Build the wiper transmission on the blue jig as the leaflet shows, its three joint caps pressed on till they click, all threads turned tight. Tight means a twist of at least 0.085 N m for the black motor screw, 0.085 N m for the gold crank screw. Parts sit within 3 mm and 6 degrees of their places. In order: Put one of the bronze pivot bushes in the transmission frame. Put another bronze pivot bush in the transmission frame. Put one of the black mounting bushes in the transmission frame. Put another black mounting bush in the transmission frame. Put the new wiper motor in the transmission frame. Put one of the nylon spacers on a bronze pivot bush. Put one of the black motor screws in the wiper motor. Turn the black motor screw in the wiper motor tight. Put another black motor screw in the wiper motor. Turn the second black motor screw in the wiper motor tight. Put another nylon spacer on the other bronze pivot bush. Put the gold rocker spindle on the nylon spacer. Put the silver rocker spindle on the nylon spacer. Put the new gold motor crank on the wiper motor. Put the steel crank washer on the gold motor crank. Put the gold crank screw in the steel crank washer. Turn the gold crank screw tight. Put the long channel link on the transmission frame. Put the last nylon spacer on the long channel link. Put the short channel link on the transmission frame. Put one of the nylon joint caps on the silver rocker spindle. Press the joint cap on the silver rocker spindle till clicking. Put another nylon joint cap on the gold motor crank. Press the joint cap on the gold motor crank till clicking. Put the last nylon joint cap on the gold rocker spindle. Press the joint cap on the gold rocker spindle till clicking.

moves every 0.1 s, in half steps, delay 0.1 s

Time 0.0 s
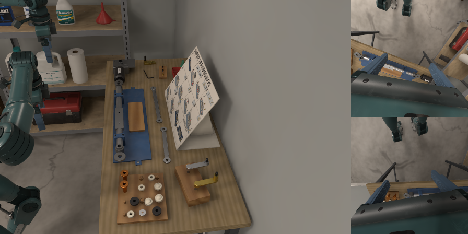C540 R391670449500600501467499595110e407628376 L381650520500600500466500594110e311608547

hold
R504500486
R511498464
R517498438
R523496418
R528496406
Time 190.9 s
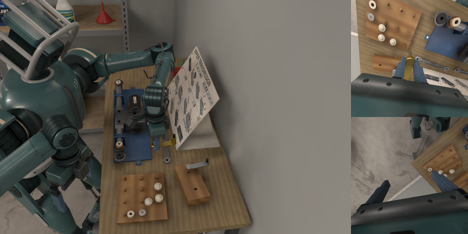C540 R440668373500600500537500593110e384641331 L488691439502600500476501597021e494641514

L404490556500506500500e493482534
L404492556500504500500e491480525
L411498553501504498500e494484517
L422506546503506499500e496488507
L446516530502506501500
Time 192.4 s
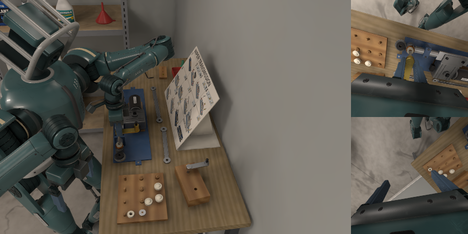C540 R440668373500600500537500593110e384641331 L455696458503600500484501599021e493638522

hold
hold
L500506500
L499512502
L499522502500502500500
L500528500
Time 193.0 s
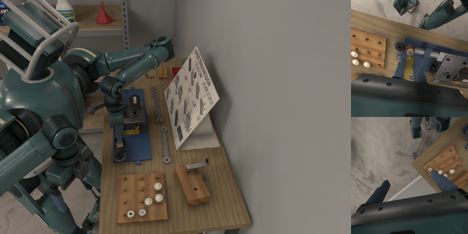C540 R440668373500600500537500593110e384641331 L454698458503600500484501599021e493640522

L502534501
L502536501
L500536500
L500532500500500500510
L502518501500500500509
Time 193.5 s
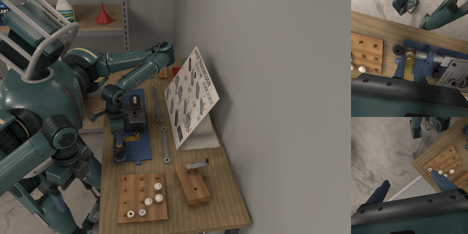C540 R440668373500600500537500593110e384641331 L454707458503600499485501599021e494645521

L500506500
hold
hold
hold
L502476501
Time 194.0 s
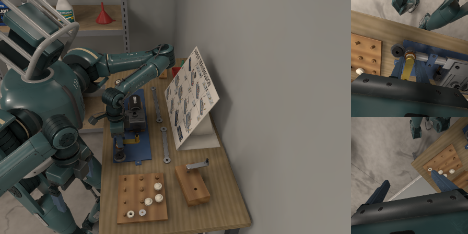C540 R440668373500600500537500593110e384641331 L454710458503600499485501599030e494647521

L503452499500498500500
L517442492502496501500
L538442481502494501500
L563452471501494503500
L584466463499494502500e497490505
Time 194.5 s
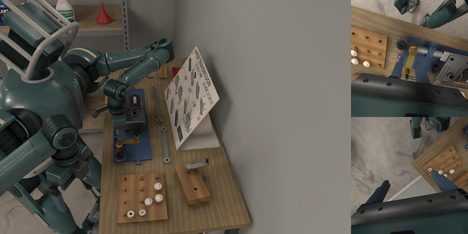C540 R440668373500600500537500593110e384641331 L459698456503600500482500598030e493641522

L594482459499494502500
L598492460500494500500
L600500461500494500500
L599504462500494500500
L599508465500494500500
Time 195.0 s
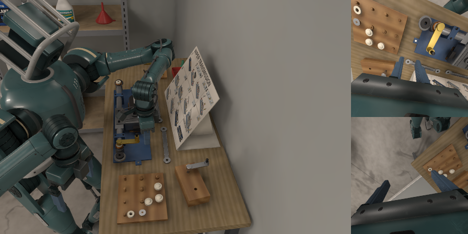C540 R440668373500600500537500593110e384641331 L484694446501600500476500597030e494642521

L600510464500494500500e503510464
L602514465498496499500e502506459
L598518467498496499500
L589526471500494500500
L575534474500494500500
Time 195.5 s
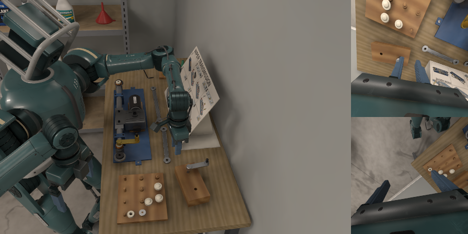C540 R440668373500600500537500593110e384642331 L511697437500600500471500596030e494645511

L548540483498496499500
L521540492
L507526497499498497500
hold
L498500499500500500500
